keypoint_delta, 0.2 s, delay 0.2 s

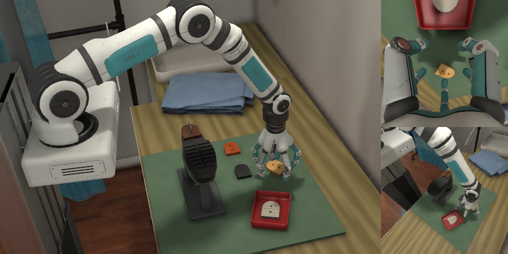R 166 1101 1272, 0 100 -1, -39 0 92, 95, tips 0 -61 147, 50 -17 147, 31 43 147, -31 43 147, -50 -16 147. Base. Camera 1988, -6 59 81, 100 9 0

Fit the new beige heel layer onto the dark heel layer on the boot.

R514501557519501527481500472t500509500i495502500m497495500r503496500l505501500 B500500500
